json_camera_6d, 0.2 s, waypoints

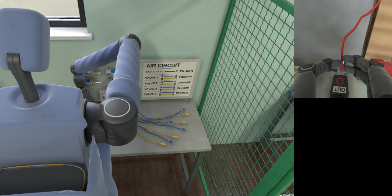R -466 49 1674, -7 64 76, -99 7 -14, 2, tips 0 -15 160, 15 8 162, -15 12 161. Base. Camera 1289, 5 -74 -68
{"arm": {"position": [-0.466, 0.049, 1.674], "rotation": [0.142, 0.762, -0.632, -0.988, 0.065, -0.142], "gripper": 0.002, "thumb": [0.000, -0.015, 0.160], "index": [0.015, 0.008, 0.162], "middle": [-0.015, 0.012, 0.161]}, "base": [0.000, 0.000, 0.000]}

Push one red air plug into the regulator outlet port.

{"arm": {"position": [-0.465, 0.049, 1.673], "rotation": [0.141, 0.763, -0.631, -0.988, 0.065, -0.142], "gripper": 0.000, "thumb": [0.000, 0.001, 0.150], "index": [0.015, -0.005, 0.153], "middle": [-0.015, -0.002, 0.154]}, "base": [0.000, 0.000, 0.000]}
